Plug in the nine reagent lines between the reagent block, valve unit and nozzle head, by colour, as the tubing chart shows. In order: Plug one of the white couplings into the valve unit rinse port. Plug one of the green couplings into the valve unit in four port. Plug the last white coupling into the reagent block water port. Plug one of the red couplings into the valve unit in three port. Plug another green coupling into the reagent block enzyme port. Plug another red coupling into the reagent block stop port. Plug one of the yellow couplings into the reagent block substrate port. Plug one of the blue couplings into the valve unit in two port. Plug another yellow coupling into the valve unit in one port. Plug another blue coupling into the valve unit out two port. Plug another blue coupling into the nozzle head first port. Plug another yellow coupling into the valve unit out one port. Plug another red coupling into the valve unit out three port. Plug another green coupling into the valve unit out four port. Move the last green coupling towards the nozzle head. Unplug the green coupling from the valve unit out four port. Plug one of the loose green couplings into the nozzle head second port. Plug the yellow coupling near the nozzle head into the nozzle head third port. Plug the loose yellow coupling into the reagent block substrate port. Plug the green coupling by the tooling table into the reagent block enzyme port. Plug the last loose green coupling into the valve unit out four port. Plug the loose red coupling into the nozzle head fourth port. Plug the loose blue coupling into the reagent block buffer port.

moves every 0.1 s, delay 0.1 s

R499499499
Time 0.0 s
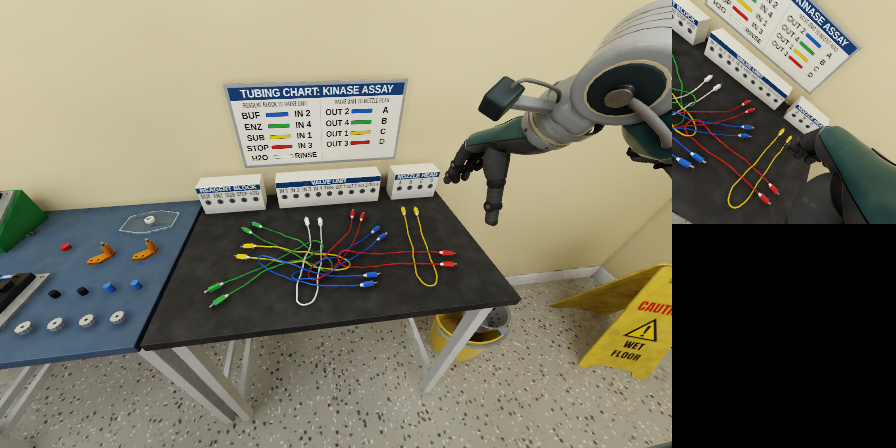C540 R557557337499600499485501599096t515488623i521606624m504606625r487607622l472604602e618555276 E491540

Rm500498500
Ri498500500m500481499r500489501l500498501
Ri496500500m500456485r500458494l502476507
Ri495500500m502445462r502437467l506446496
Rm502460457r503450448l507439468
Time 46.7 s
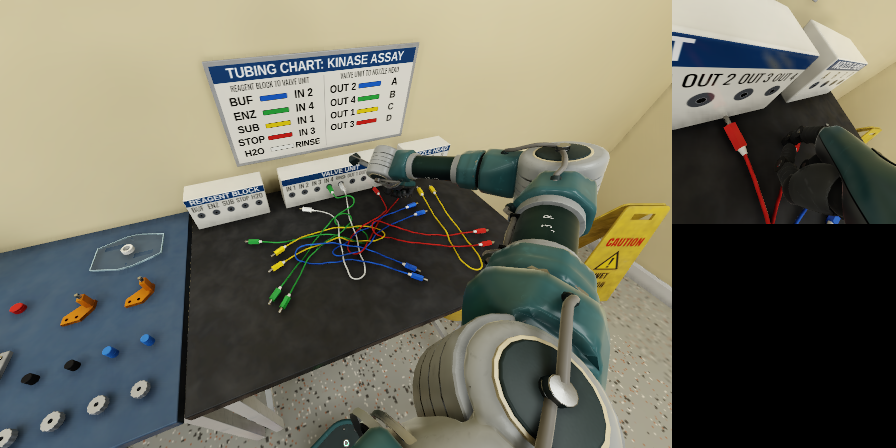C546 R549632400506600496564500577000t532578595i529609622m506541564r490538559l478537554e584556325 E459546

R474499502
R469499504i501500500
R468499503
R471500501e477497513
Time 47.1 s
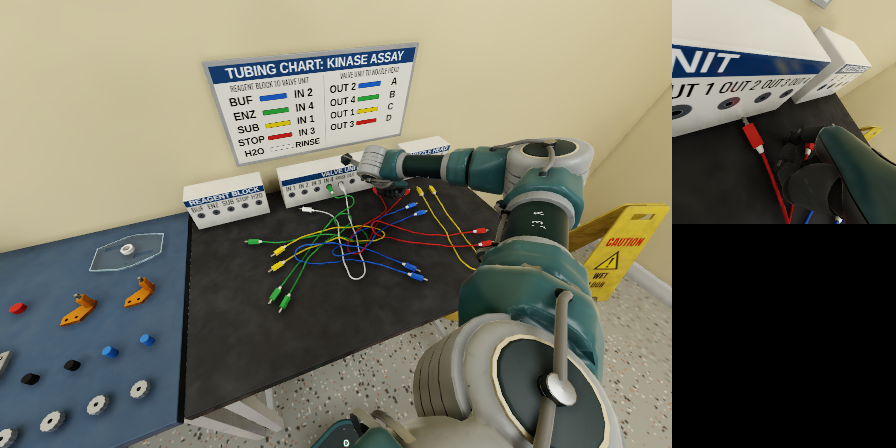C546 R538632401506600496564500577000t532578595i528609622m506541564r490538559l478537554e576555331 E459546

R475500497i501500500e481496511
R478499494
R480499490
R482500488
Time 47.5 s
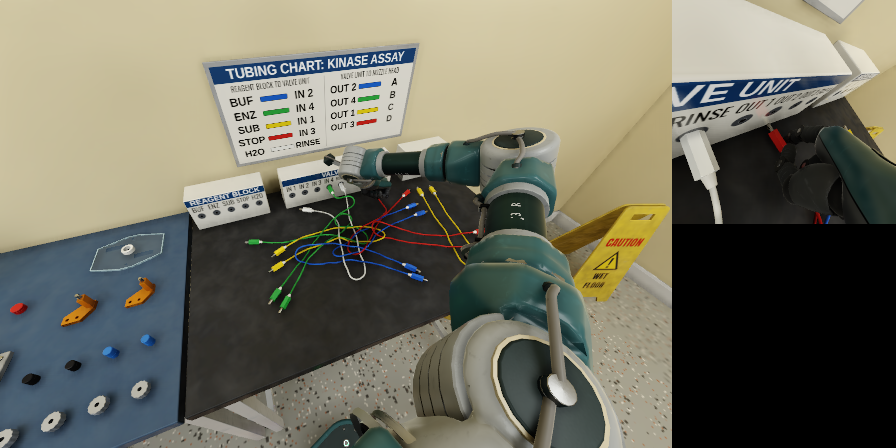C546 R528632401506600496564499577000t532578595i529610621m506541564r490538559l478537554e570554334 E459546

R484500487
R484499486i500499500
R486499483
R489499481
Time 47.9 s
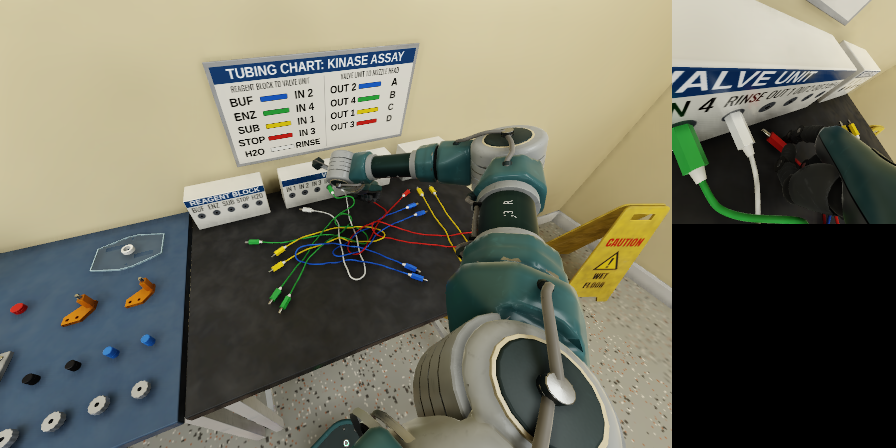C546 R521632395506600496564499577000t532578595i529610621m506541564r490538559l478537554e568554335 E459546

R492499481
R494500481
R496500486
Ri499499501
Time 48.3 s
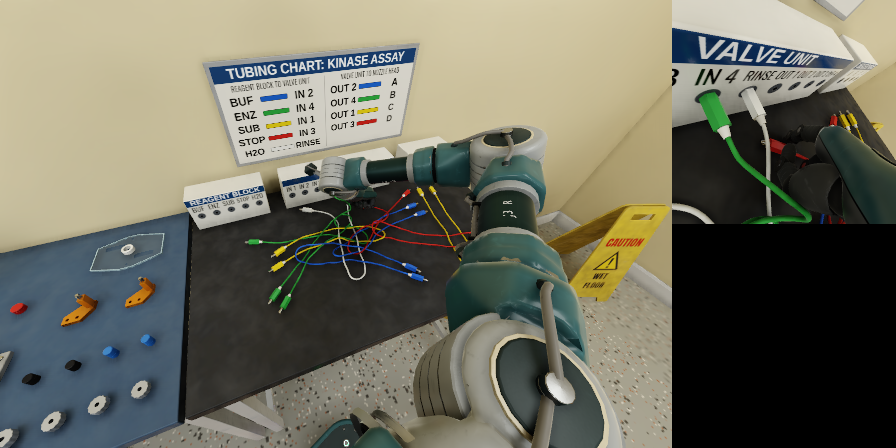C546 R518632388506600496564499577000t532578595i529610621m506541564r490538559l478537554e568555335 E459546

Rt500500499
hold
hold
R502489501
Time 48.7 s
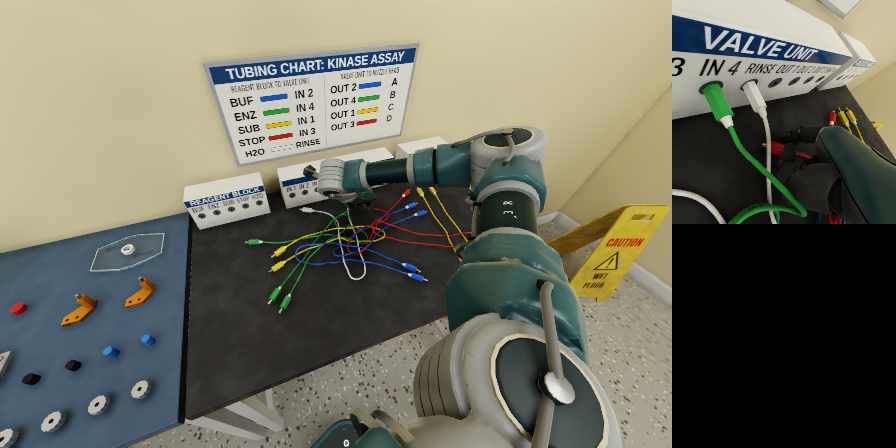C546 R517632387506600496564500577000t532578594i529610621m506541564r490538559l478537554e568555335 E459546

R503477502
R502465499
R498459494501500501500t500500501
R489460486502497504500i500500499
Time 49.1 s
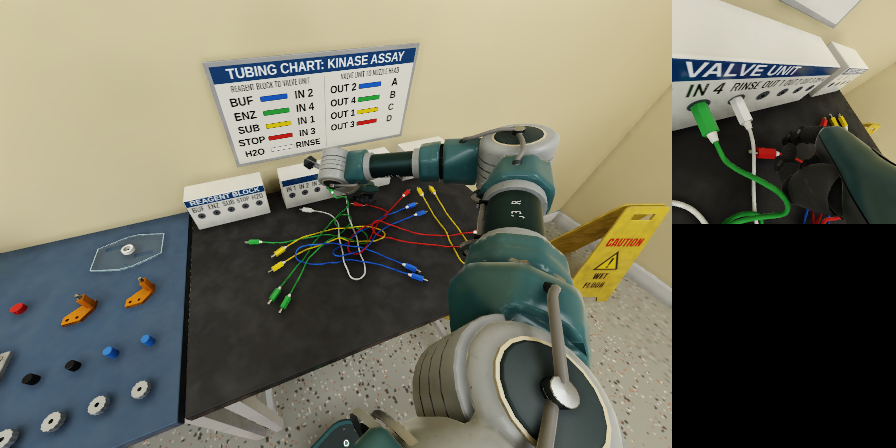C546 R518622388505600496564500577000t532578594i528609622m506541564r490538559l478537554e572552333 E459546

R481467478503494507500
R479478477504493508500
R481487481503494508500
R489494489502496505500e504498497
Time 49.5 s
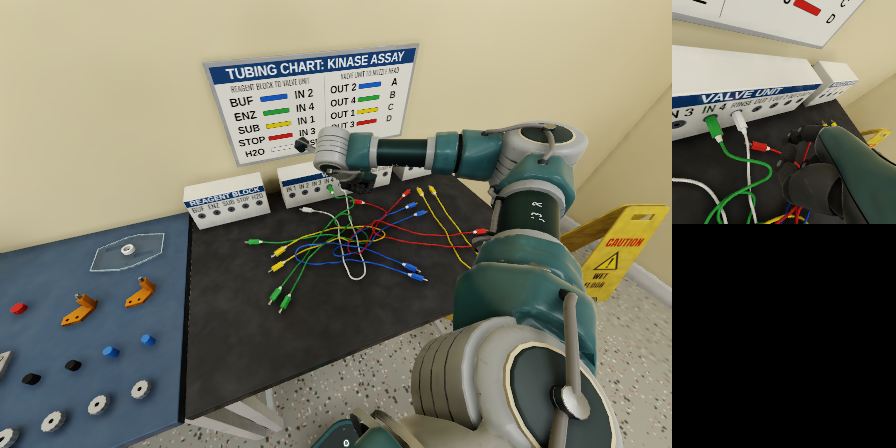C546 R510610380496600501558502582000t533578595i528609621m506541564r490538559l478537554e576551331 E459546

Re503497498
hold
hold
hold
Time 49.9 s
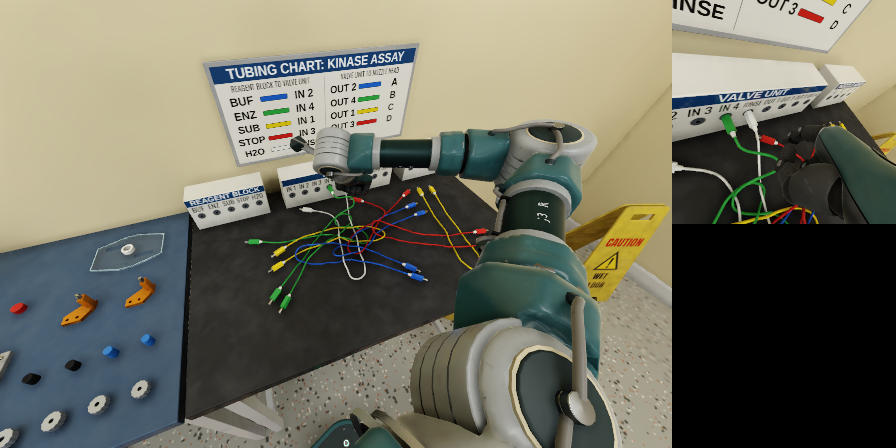C546 R508609379493600502556503583000t533578595i528609621m506541564r490538559l478537554e576550331 E459546

Rt500496505i499500501m500500501
Rt498477521i495499502m500500503
Rt492450530i491497502m500501506r500500502l500500501
Rt488427524i490496502m501503509r500501505
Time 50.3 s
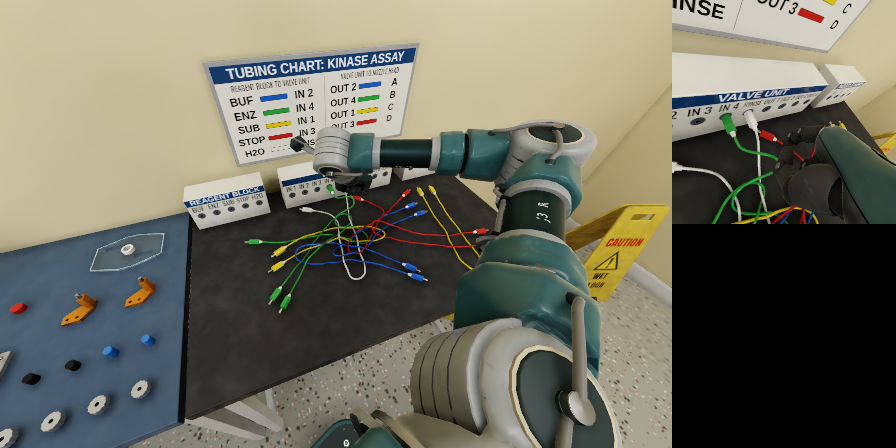C546 R508609379493600502556503583000t532565609i525609622m506540566r490538559l478537554e576550331 E459546

R499499498t485434508i492497501m501502507l501501504
Rt489457497m500502505
Rm500501502
Rr500501501
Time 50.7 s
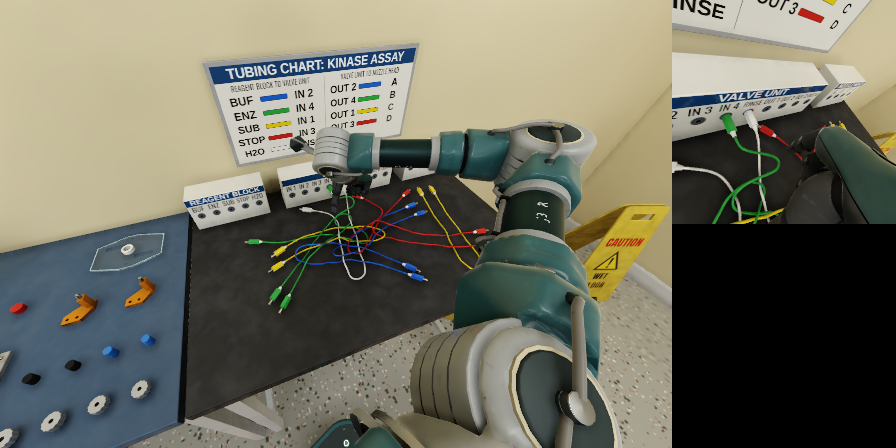C546 R508609379493600501556503583067t516492624i515606624m506543574r490539564l479538558e576550331 E459546

Rr500501501l500501501
Rt500499500r500501501
Rr500501501
Rl500500501
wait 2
